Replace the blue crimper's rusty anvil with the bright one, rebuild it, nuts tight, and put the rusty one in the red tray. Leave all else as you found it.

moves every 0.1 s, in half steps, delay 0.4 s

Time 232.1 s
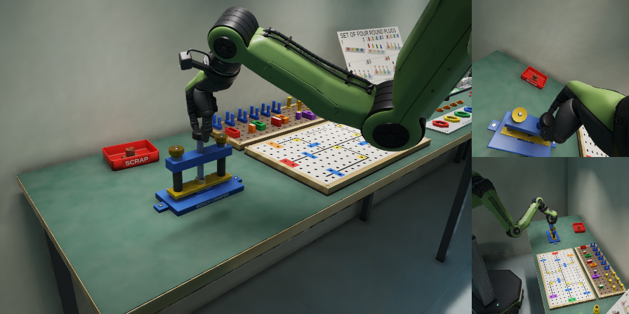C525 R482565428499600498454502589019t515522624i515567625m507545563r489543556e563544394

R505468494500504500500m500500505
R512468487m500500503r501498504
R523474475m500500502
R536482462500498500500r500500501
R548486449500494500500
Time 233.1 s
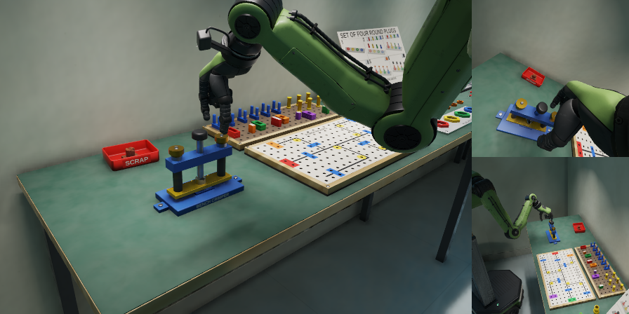C525 R492556418499600498454501589042t515508624i515585625m506544574r490540566e567544394

R510498485
R501500496
hold
hold
hold
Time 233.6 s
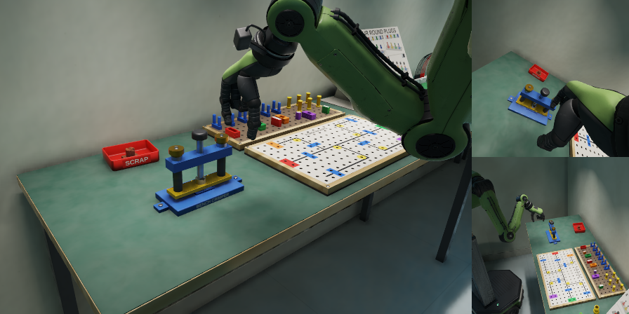C525 R502554407499600498448501585042t515508624i515585625m506544574r490540566e577546390

hold
hold
hold
hold
hold
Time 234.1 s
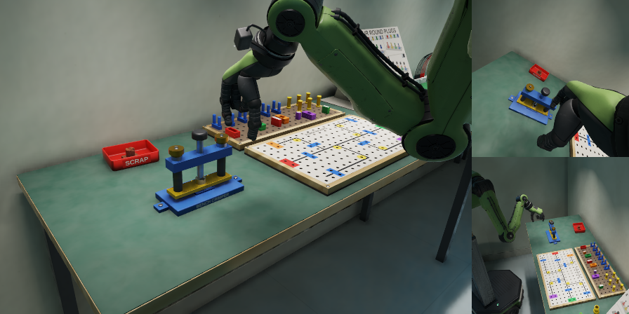C525 R502554407499600498448502585042t515508624i515585625m506544574r490540566e577546390

hold
hold
hold
hold
hold
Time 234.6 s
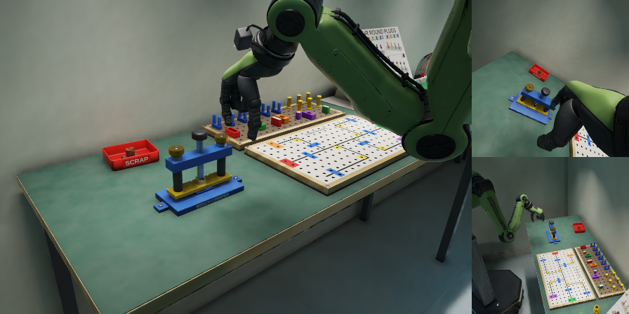C525 R502554407499600498448502585042t515508624i515585625m506544574r490540566e577546390

done
